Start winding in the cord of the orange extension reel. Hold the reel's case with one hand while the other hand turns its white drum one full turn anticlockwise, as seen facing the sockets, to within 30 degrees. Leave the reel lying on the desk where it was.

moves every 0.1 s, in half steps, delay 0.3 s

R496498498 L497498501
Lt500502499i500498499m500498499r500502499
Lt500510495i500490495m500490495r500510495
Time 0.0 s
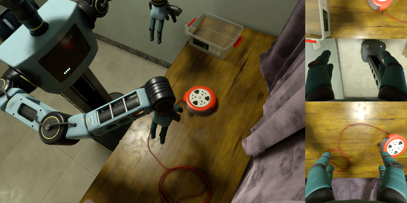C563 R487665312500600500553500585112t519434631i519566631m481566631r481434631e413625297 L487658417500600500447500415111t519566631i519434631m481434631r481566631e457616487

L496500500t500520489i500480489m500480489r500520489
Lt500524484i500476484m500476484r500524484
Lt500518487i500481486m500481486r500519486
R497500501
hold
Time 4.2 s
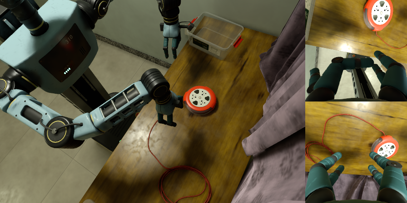C563 R492677326519598496537496593058t519461631i519536632m481536632r481464632e412632296 L497678403501597476475477406011t519549631i519521596m481408614r481549631e461613483

R518550560493478475500 L564528406465462500500
R518548560495478476500 L564522406465462500500
R518550560496478474500 L565516404465462500500
R518550560496480474500 L565512404465460500500
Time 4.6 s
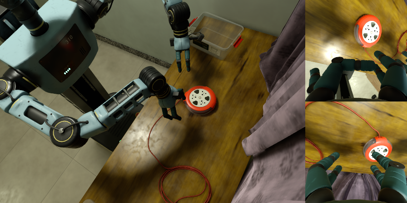C563 R496685336533594496524496597074t519454631i519545631m481545631r481455631e413637298 L508686388507591460496460408011t519549631i519522588m481408614r481549631e469607471

R519550558493480475500 L566510402467460501500
R520548561493478475500 L566506402467460501500
R517546553494480478500 L560502410470466500500
R514538545497484481500 L549498425474472500500
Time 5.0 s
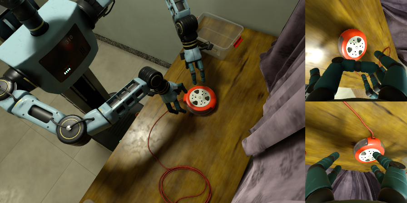C563 R500694346547588498512497599076t519454631i519546631m481546631r481454631e414642301 L520689372516583446516444419011t519549631i519521585m481408614r481549631e477606459

R507524529497488486500 L533496449481480498500
R502512516 L517496470
hold
R497500501 L498498495498498499500
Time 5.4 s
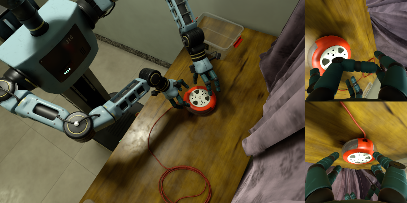C563 R504702356557582501500499600076t519454631i519546631m481546631r481454631e415647306 L531690356527573437532432434011t519549631i519521585m481408614r481549631e481608445

hold
hold
hold
hold
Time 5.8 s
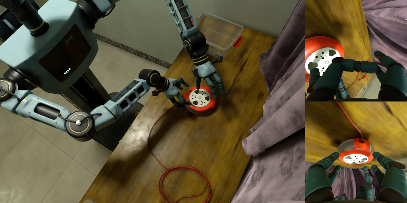C563 R505704358560580502497500600076t519454631i519546631m481546631r481454631e415648307 L534690353531570435534429439011t519549631i519521585m481408614r481549631e482608441

R496498498
R494496498
hold
R496498498
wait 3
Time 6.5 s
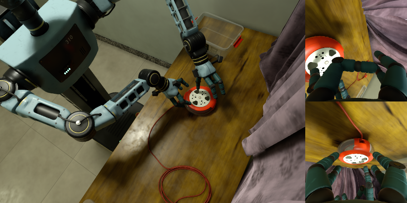C563 R504703358560580502497500600076t519454631i519546631m481546631r481454631e414648306 L534690353531570435535429439011t519549631i519521585m481408614r481549631e482608441

R498496499 L497496501
Re503502499 Le499512506
Re503508497 Le499518508
Re503514497 Le496522509
Re502520494 L496496498e495524511
Re504522495 Le493528512
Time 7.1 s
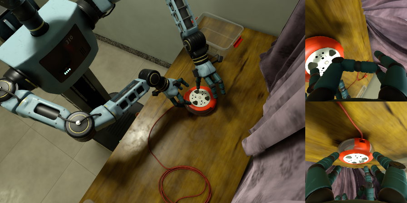C563 R505703358560580502497500600076t519454631i519546631m481546631r481454631e415648306 L534690353531570436535429439011t519549631i519521585m481408614r481549631e482608441

Re504526495 Le493532512
Re504528495 Le492536514
Re503528497 Le492538514
Re503530497 Le492538514
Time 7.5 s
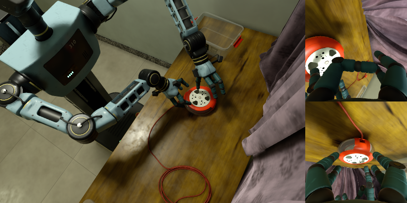C563 R505703358560580502497500600076t519454631i519546631m481546631r481454631e415651305 L534690353531570436535429439011t519549631i519521585m481408614r481549631e481611443

Re503528497 Le493538512
Re503528499 Le492538509
Re503528499 Le492540509
Re503528499 L496498498e492540508
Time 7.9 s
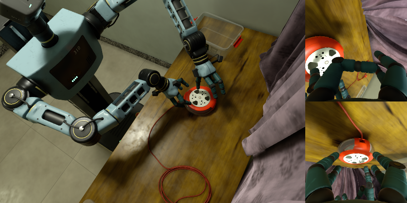C563 R505703358560580502497500600076t519454631i519546631m481546631r481454631e415655304 L534690353531570436535429439011t519549631i519521585m481408614r481549631e479617446

Re502526501 Le495536507
Re502522501 Le496530505
R496500500e502516501 L498500499e497524503
Re502512501 Le497518501
